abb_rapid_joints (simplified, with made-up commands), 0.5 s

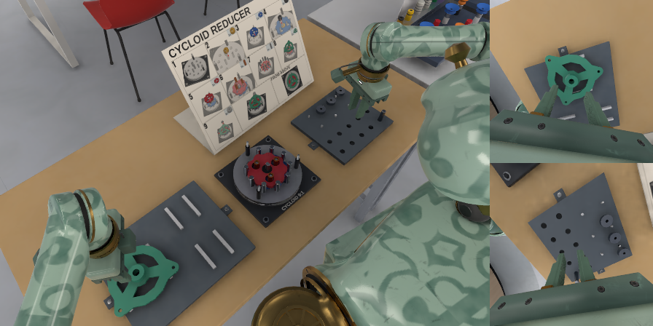R joints 100 52 -89 113 125 -110 11, 465 -228 96, 1 0 -100, 100 -6 1, 23. L joints 103 93 -88 125 -126 115 66, 357 430 116, 1 0 -100, 96 -29 1, 50. Torso joints 273. Base. Camera 66 308 754, 50 -25 -83, -48 -88 -2
T_ROB_R: MoveAbsJ [99.9,51.7,-89.0,113.3,125.3,-110.1,10.9], v10, fine, tool0;
T_ROB_R: g_MoveTo 22.6;
T_ROB_L: MoveAbsJ [103.0,93.2,-88.0,124.8,-125.8,114.9,66.4], v10, fine, tool0;
T_ROB_L: g_MoveTo 50.1;
Set_torso [273.2];
Set_base [0.0,0.0,0.0];

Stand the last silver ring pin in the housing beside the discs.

T_ROB_R: MoveAbsJ [95.6,66.3,-86.7,113.9,122.9,-109.7,-4.4], v200, fine, tool0;
T_ROB_L: MoveAbsJ [103.0,93.1,-88.0,124.6,-125.9,114.9,66.4], v10, fine, tool0;
Set_base [0.1,0.2,0.0];
